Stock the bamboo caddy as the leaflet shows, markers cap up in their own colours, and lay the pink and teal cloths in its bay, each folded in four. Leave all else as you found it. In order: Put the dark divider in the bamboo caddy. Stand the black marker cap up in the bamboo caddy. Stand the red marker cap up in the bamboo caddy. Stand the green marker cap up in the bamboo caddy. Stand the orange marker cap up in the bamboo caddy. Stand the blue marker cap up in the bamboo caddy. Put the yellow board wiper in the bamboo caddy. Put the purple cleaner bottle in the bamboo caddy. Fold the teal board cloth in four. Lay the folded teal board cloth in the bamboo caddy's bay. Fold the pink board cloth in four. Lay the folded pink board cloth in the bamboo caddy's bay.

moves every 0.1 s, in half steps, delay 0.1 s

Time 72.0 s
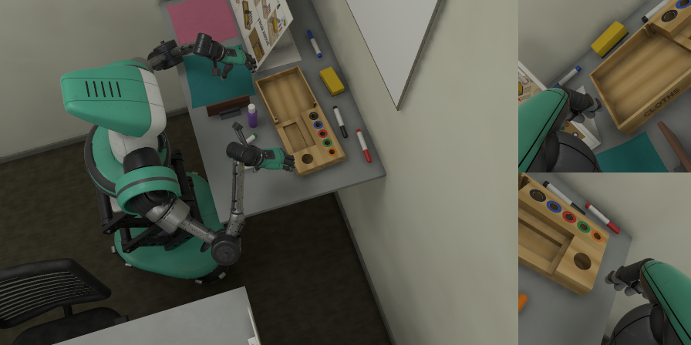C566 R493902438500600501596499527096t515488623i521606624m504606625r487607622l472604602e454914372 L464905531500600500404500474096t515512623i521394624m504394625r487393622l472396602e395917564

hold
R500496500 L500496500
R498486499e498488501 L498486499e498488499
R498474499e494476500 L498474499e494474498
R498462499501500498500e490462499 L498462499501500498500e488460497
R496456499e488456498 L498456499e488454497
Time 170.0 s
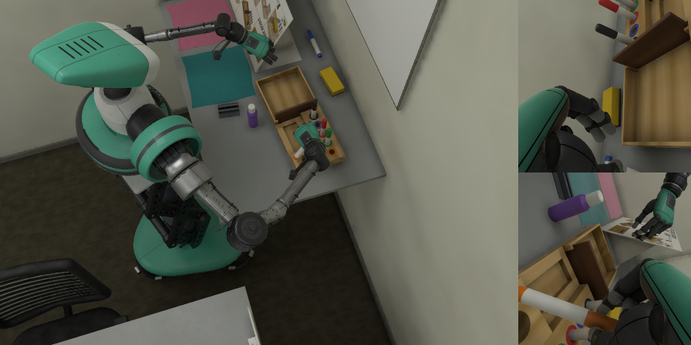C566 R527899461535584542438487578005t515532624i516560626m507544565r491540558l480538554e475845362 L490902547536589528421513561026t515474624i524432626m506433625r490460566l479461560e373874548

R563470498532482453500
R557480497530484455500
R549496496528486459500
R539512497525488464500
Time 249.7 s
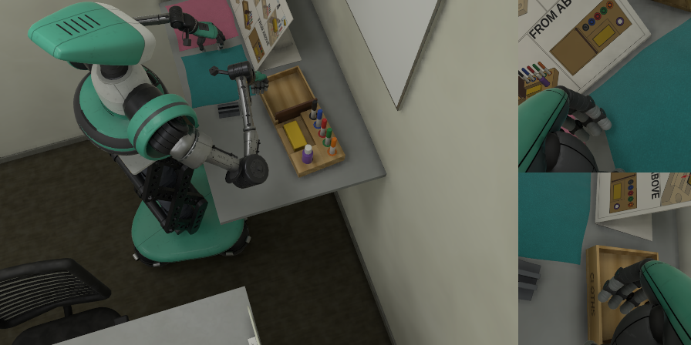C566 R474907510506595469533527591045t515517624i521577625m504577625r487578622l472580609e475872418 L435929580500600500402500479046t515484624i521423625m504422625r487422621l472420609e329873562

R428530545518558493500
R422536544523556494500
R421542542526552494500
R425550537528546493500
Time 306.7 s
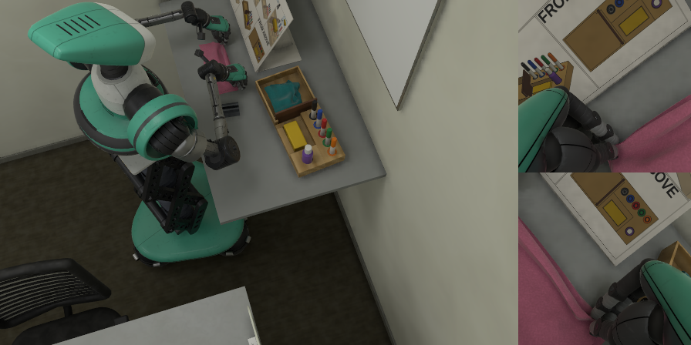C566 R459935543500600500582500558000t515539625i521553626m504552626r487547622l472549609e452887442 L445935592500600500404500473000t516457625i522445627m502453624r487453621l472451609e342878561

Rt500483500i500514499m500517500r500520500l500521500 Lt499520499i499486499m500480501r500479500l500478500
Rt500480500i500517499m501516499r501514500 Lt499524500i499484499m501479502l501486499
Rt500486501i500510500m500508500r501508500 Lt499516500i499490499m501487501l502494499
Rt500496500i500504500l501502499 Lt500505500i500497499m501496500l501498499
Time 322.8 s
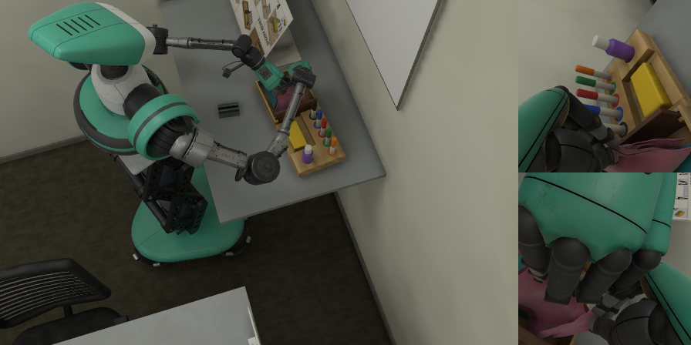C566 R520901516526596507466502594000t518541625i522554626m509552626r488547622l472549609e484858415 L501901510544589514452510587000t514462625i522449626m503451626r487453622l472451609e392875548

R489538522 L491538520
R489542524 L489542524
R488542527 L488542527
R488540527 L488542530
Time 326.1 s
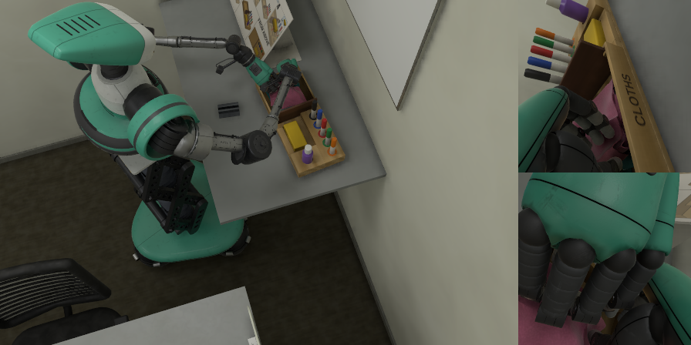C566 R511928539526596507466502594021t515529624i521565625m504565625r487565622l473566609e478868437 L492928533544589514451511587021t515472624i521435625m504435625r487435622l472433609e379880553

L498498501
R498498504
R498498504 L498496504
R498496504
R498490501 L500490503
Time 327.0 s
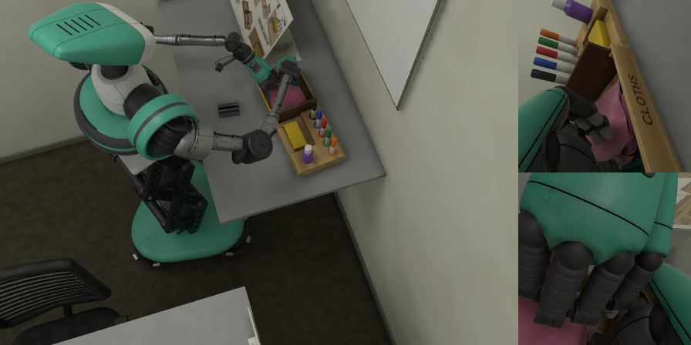C566 R510925540527596507466502594020t515529624i521565625m504564625r487565622l472567609e479867437 L492925533544589514451511587020t515471624i521436625m504436625r487435622l472433609e378879554

R510504477 L508504475
R506520482 L506520482
R502528493 L502526493
R498524504 L497524505
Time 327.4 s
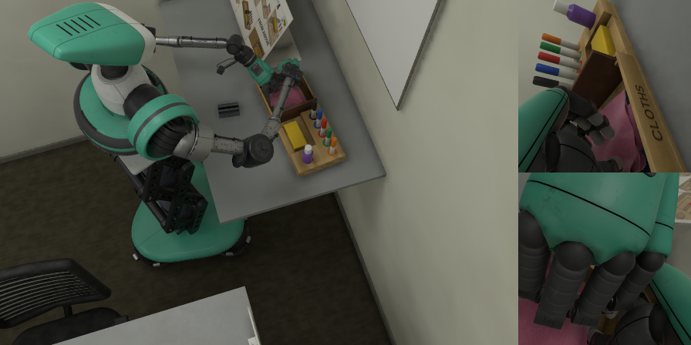C566 R512924536526596507466502594020t515529624i521565625m504564625r487565622l472567609e479867433 L494924529544589514451511587020t515471624i521436625m504436625r487435622l472433609e380879552

R493516513 L494514512
R491504517 L494504518
R492498519 L492498519
R496486514 L494486515
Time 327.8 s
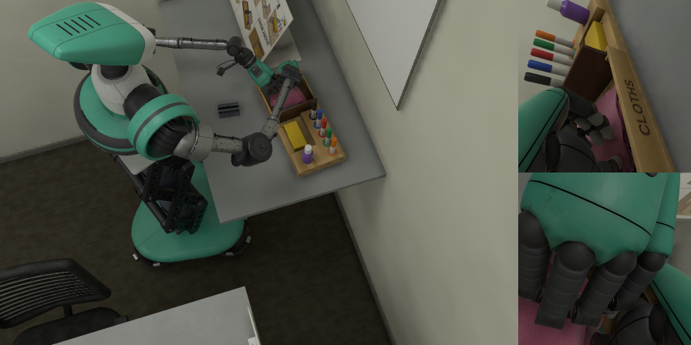C566 R511928538526596507466502594020t515529624i521565625m504564625r487565622l472567609e478868436 L493928531544589514451511587020t515471624i521436625m504436625r487435622l472433609e380880552

R497468510 L495470509
R502450506 L497452502
R509442505 L490442497
R512444506 L488444494
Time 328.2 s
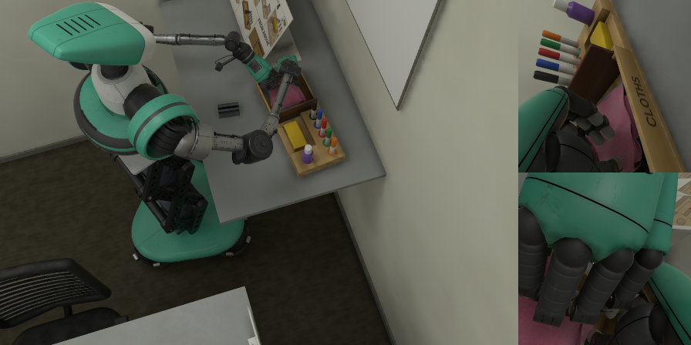C566 R511922540527596507466502594020t515529624i521565625m504564625r487565622l472567609e479867437 L492922533544588514451511587020t515471624i521436625m504436625r487435622l472433609e378879555

R515454506 L485454494
R511470504 L489472496
L496486498
R500496500
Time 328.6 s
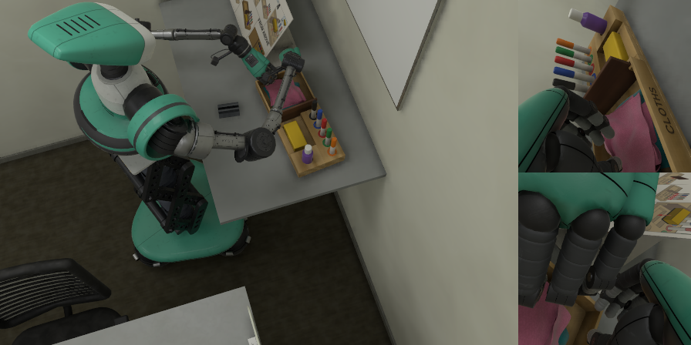C566 R513913541527596507466502594020t515529624i521565625m504564625r487565622l472567609e481864438 L489913532545588514451510587020t515471624i521436625m504436625r487435622l472433609e376878557

hold
L499500498
R499498498t500497500i500503500m500504500r500504500l500504500 L497500500t500503500i500497500m500497500r500497500l500497500
R496488495t500491500i500509500m500509500r500509500l500509500 L490496503t500509500i500491500m500491500r500491500l500491500
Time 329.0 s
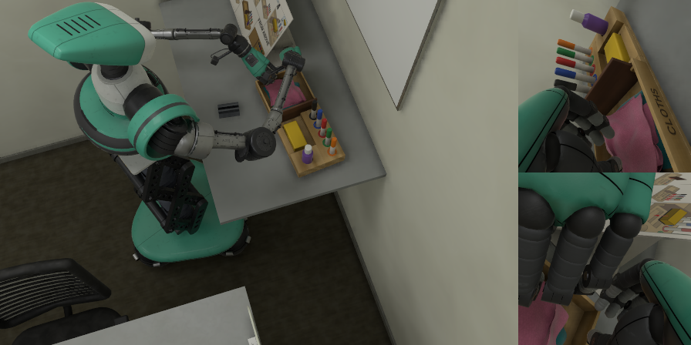C566 R513913541527596507466502594021t515529624i521565625m504565625r487565622l472567609e481864438 L489913532544588514451510587020t515471624i521436625m504436625r487435622l472433609e376878558

R494474489t500486500i500514500m500514500r500514500l500512500 L479490509t500514500i500486500m500486500r500488500l500486500
R490452477t500483500i500517500m500517500r500516500l500516500 L462482517t500517500i500483500m500483500r501487500l500485500
R484436467t500483500i500516500m500516500r500517500l500516499 L445478524t500517500i500483500m500483500r500485500l501486500
R480426449i500511500m500511500 L430470530r500487500
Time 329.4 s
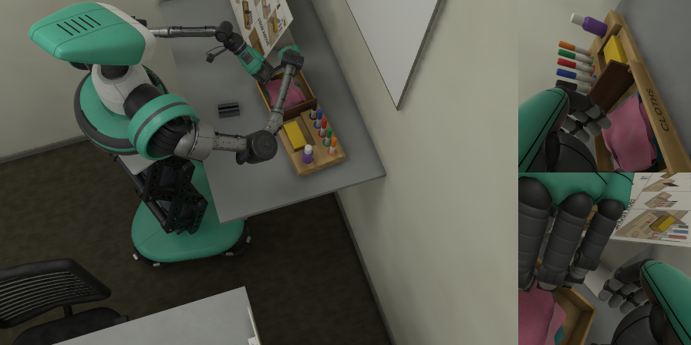C566 R512906538527596507466502594053t515513624i521581625m504581625r487581622l472583609e482863434 L484910534544588514451510587052t515486624i521419625m504419625r488421622l472417609e372877559

R478428433e517474428 L419466534
R480440417 L415462537l500497499
R482456404 L415464537
R484472393 L415464537
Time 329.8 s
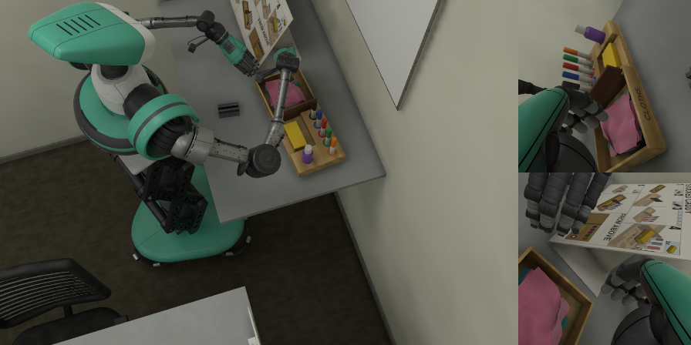C566 R508894526527596508466502594070t515504624i521589625m504589625r487590622l472591608e485858420 L470904540545588515451510587069t515495624i521411625m504411625r487410622l473410609e358875566

R485480384 L417464538
R485484382 L425466534
R485484382 L436472528
R485486382 L453480522
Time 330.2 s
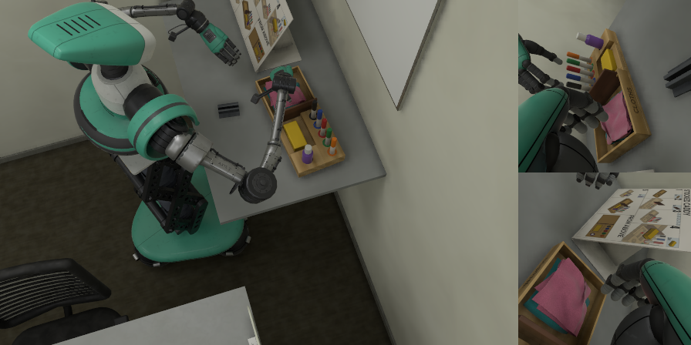C566 R504889501527596508466502594070t515504624i521589625m504589625r487590622l472591608e482851398 L452897548545588515452510587070t515496624i521411625m504411625r487410622l473408608e341867571

R485486382 L468486515
R486486380
R486486383498498501500
R486486383e428334445 L500500500
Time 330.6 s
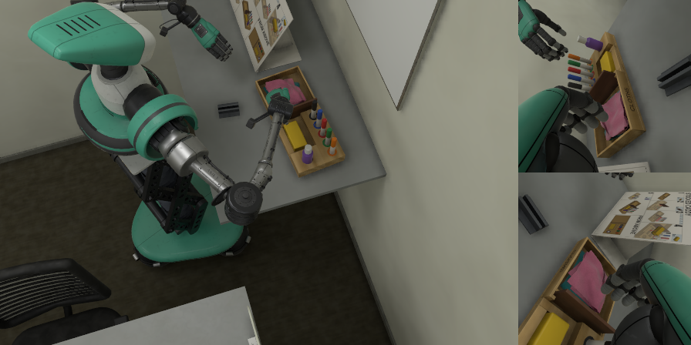C566 R501887478527596507466502594070t515504624i521589625m504589625r487590622l472591608e474829376 L447894551545588515452510587070t515496624i521411625m504411625r487410622l473408608e334862573

R487484385e418362461
R491484392500502500500
R490488408
R494492431
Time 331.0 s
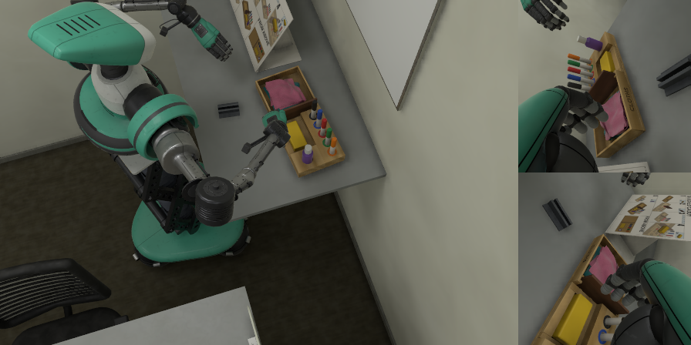C566 R497884456527596508466502594070t515504624i521589625m504589625r487590622l472591608e458801368 L447894551545588515452510587070t515496624i521411625m504411625r487410622l473408608e334862573

R497496454
R500498477
L501500502
hold
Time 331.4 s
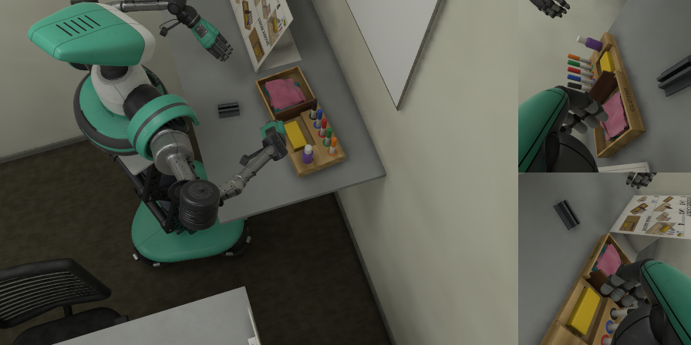C566 R496883448527596508466502594070t515504624i521589625m504589625r487590622l472591608e449797365 L447894551545588515452510587070t515496624i521411625m504411625r487410622l473408608e334862573

hold
hold
hold
hold
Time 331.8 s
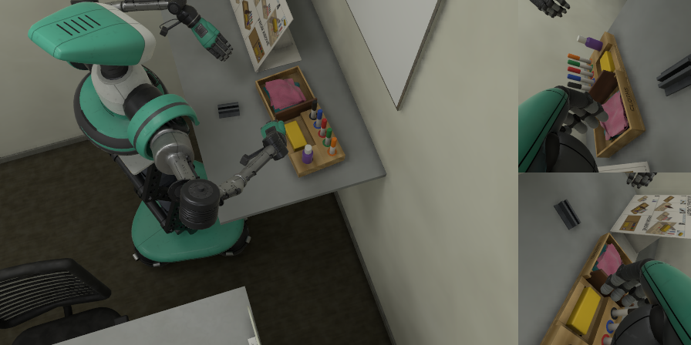C566 R497883448527596507466502594070t515504624i521589625m504589625r487590622l472591608e450797365 L447894551544588515452510587070t515496624i521411625m504411625r487410622l473408608e334862573

hold
hold
hold
hold
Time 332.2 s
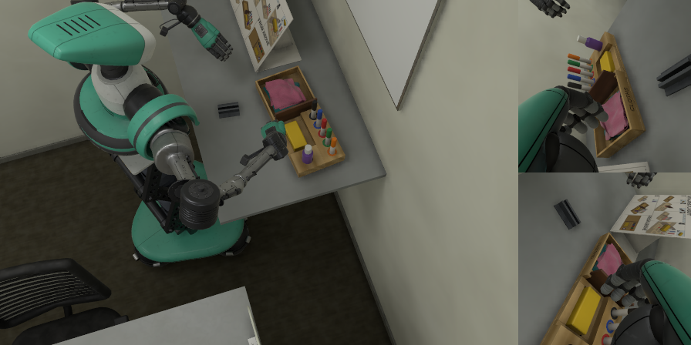C566 R497883448527596507466502594070t515504624i521589625m504589625r487590622l472591608e450797365 L447894551544588515452510587070t515496624i521411625m504411625r487410622l473408608e334862573

done
